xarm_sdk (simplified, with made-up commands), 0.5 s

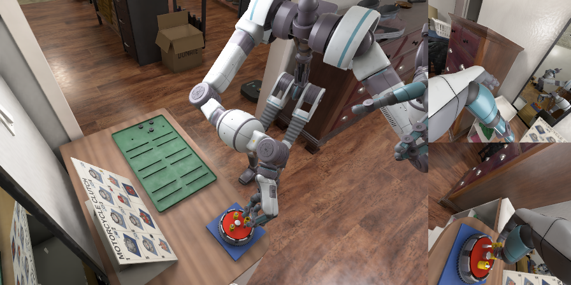R 749 244 117, 47 -30 -83, 53 85 0, 3, tips 21 41 153, 24 73 155, 9 56 79. L 598 407 558, 67 -50 -54, -64 -76 -9, 119, tips 21 13 152, 30 -130 154, 6 -130 154. Base. Camera 1135 363 899, -54 -41 -73, -64 76 5
right.set_servo_cartesian([748.8, 244.2, 117.1, -179.9, 33.5, 147.8])
right.set_gripper_position(22)
right.move_thumb(21.1, 41.0, 153.0)
right.move_index(24.0, 73.1, 154.6)
right.move_middle(8.6, 55.9, 79.2)
left.set_servo_cartesian([597.8, 407.3, 557.5, -170.7, -56.6, -47.8])
left.set_gripper_position(850)
left.move_thumb(21.4, 13.5, 151.9)
left.move_index(29.9, -129.6, 153.6)
left.move_middle(5.8, -130.1, 154.5)
base.move(0.0, 0.0, 0.0)

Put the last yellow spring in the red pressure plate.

right.set_servo_cartesian([748.6, 243.6, 98.1, -180.0, 33.5, 147.8])
right.set_gripper_position(0)
right.move_thumb(22.2, 51.1, 150.1)
right.move_index(25.0, 64.1, 152.6)
right.move_middle(8.6, 55.8, 79.0)
left.set_servo_cartesian([597.9, 407.5, 557.4, -170.7, -56.6, -47.7])
base.move(0.0, 0.1, 0.0)
